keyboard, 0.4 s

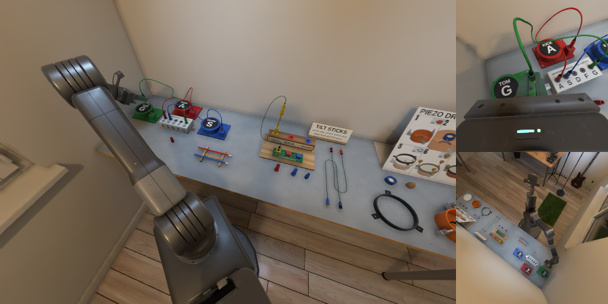R -457 525 777, 45 63 63, 81 0 -58, 12. Base. Head -30 52. Camera 690, 0 79 62, 100 0 0

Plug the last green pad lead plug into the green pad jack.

> a9 f46 w5 i1 e1 l1 x12
